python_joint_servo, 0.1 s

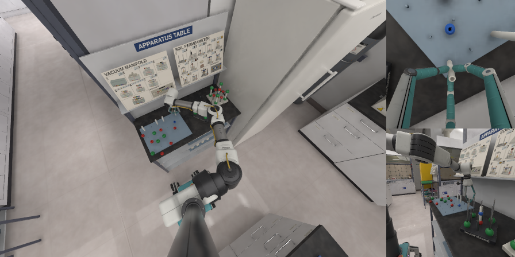R joints 77 28 -90 70 76 -75 14, 730 -187 64, 12 1 -99, 86 50 11, 8, tips 0 -9 199, 9 5 199, -10 6 200. Torso joints 456. Base. Camera 37 -35 1110, 39 -20 -90, -45 -89 0
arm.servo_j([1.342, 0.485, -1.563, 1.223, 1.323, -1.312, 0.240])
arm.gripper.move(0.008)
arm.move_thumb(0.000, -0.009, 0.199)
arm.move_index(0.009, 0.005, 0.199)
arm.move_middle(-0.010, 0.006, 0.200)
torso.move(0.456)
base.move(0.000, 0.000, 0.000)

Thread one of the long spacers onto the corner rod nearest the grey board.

arm.servo_j([1.364, 0.499, -1.551, 1.252, 1.332, -1.342, 0.249])
arm.gripper.move(0.000)
arm.move_thumb(0.000, 0.002, 0.195)
arm.move_index(-0.005, -0.004, 0.193)
arm.move_middle(0.006, -0.004, 0.193)
